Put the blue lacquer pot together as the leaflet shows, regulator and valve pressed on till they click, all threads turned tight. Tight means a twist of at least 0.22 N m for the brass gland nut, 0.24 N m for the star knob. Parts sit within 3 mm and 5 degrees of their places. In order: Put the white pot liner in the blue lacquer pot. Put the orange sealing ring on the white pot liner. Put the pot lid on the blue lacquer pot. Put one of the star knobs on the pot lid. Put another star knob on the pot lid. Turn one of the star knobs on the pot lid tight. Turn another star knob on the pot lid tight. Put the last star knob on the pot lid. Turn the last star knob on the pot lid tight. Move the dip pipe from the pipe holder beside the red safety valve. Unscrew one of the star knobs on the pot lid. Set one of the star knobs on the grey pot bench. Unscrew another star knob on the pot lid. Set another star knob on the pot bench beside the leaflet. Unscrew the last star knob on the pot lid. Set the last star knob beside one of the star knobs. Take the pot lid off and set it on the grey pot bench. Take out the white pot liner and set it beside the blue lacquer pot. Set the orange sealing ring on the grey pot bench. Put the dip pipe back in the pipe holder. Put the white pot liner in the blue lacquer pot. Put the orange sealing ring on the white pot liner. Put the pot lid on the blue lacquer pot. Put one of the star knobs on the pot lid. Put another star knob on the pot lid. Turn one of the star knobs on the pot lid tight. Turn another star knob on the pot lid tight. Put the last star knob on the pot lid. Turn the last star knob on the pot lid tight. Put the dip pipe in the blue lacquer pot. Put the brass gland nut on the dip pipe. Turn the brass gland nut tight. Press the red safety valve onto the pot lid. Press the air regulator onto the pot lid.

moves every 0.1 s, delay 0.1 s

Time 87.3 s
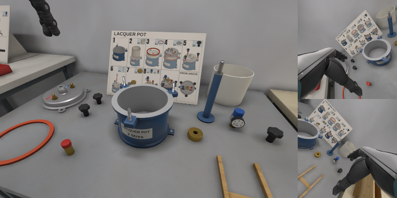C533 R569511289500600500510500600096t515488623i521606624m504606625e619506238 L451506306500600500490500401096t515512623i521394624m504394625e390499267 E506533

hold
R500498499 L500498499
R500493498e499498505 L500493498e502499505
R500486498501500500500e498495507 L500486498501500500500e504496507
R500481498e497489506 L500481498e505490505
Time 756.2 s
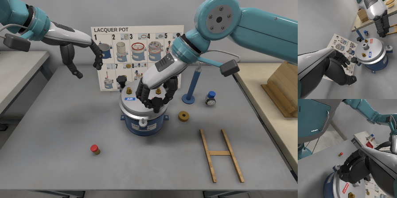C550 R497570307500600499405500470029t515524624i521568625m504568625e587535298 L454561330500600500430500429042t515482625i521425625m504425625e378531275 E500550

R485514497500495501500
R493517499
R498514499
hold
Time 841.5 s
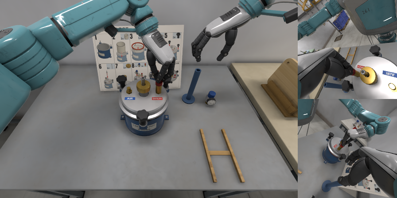C550 R548562346500600500400500501052t515514624i521580625m504581625e604527287 L506570333499600500423499564000t514460624i521451625m504451625e439534304 E500550

R532530509500493500500t500508500i500495500m500497500 L494471497500498499500t501520500i501477500m500478500
R535538509500492500500t500498500i500501500 L483475491500495500500t500516500i500482499m500484500
R534543509500492499500 L471485486500492500500i499491499m500491500e455495496
R527543508500493499500i500501500 L460493481500489500500
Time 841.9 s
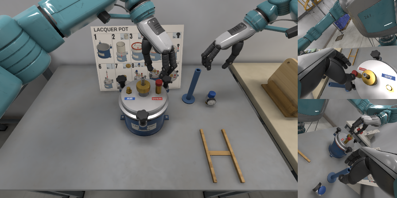C550 R561576350499600500400499491043t515519624i521576625m504578625e603535288 L501561330500600501420499560036t515479624i522428625m504428625e429530303 E500550

R519541505500495499500 L454498476499487500500
R512542503500497499500 L451500474499486499500
R508541503e494515503 L451501475499486499500e438505474
R504534501500499500500 L451501475499487500500e443502469
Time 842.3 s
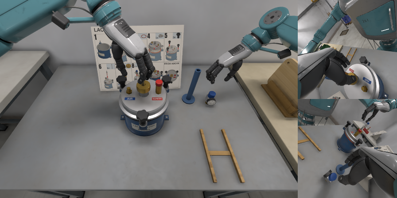C550 R569594352500600500401500484046t515516624i521577625m504577625e600542290 L482560320500600501410500543040t515481624i521426625m504426625e402533295 E500550

R501525500 L451501475499487500500e448502465
R500514500 L453500476499487500500
L456500478499487500500
R501501500 L466501483499490500500
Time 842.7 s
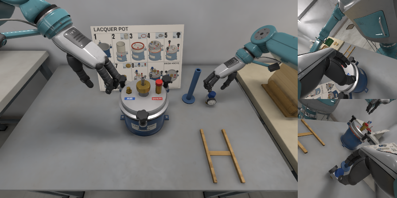C550 R570602352500600499401500483046t515516624i521577625m504577625e599545291 L462560310500600501403500525040t515481624i521426625m504426625e381534278 E500550

L477501488499494500500
L489501494499497500500
L496500498
hold
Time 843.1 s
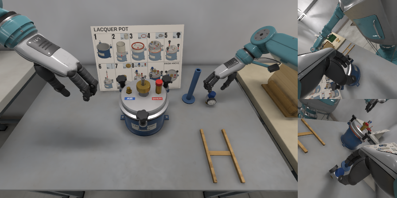C550 R570602352500600500401500483046t515516624i521577625m504577625e599545291 L453560306501600500401501517040t515481624i521426625m504426625e376534272 E500550

L500500501
R500501500t500503500i500497500m500497500
R499505501t500505500i500495500m500495500
R499510501
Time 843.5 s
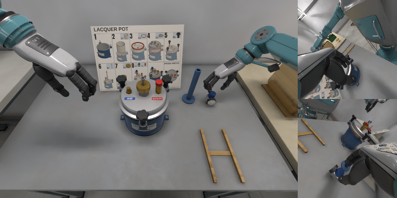C550 R570603352500600500401500483043t515517624i521576625m504576625e599545291 L453560306501600500401501517040t515481624i521426625m504426625e376534272 E500550

R499513501t500504500m500499500
R499515501501500499500t501514497i500491498m500496498
R500515500t500502500i500498500m500499500
R500512500t500509498i500493499m500495499
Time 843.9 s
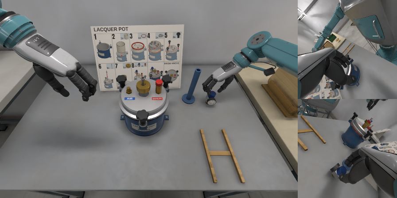C550 R570609352501600500401501484026t516528623i521568624m504571624e598548291 L453560306501600500401501517040t515481624i521426625m504426625e376534272 E500550

R500507500t499493501i500505501m500501501
hold
R500501500t499493502i500505501
Rt500497501i500502500
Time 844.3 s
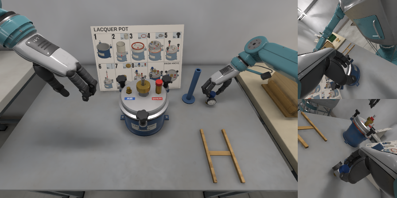C550 R569611352501600500401501484034t515523624i521571625m504571625e597549291 L453560306501600500401501517040t515481624i521426625m504426625e376534272 E500550

Rt501500500
Rt501501500i500499500
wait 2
Rt500505500i500495500m500495500
Rt500506500i500495500
Ri500494500m500495500
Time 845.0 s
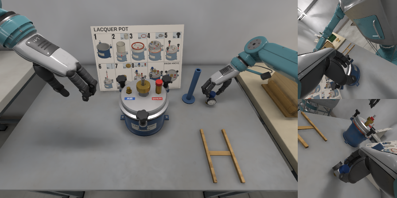C550 R569611352501600500401501484027t515526625i521568626m504568625e597549291 L453560306501600500401501517040t515481624i521426625m504426625e376534272 E500550

Rt500505500i500494500m500495500
Rt499500500i500499500m500495500
Rm500495500
Rt501511497i500493498m500498499
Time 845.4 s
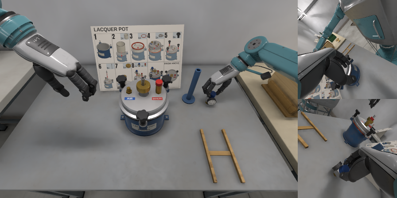C550 R569611352501600500401501484025t515525625i521566626m504564626e597549291 L453560306501600500401501517040t515481624i521426625m504426625e376534272 E500550

Rt502521494i499486496m501496498
Rt502522494
Rt501520494i499487496m501494497
R500495500
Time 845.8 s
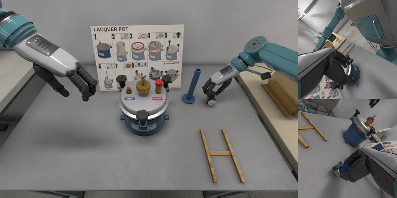C550 R570611352501600500401501484022t515528624i521565626m504565625e597549291 L453560306501600500401501517040t515481624i521426625m504426625e376534272 E500550

R500487501t502520494i499486496
R499477501
R499471500t502521494
R500468500t502523492i499484494m500492497e505483498
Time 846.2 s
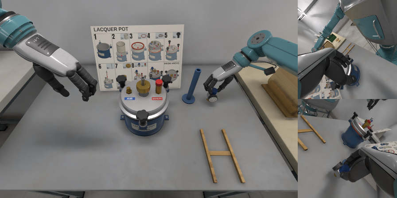C550 R569603352501600501401501484022t515528624i521565626m504565625e599546291 L453560306501600500401501517040t515481624i521426625m504426625e376534272 E500550

R500468500t503526491i499482494e504482498
R500468500e503484499
R500469499e502486500
R500468500e501486500
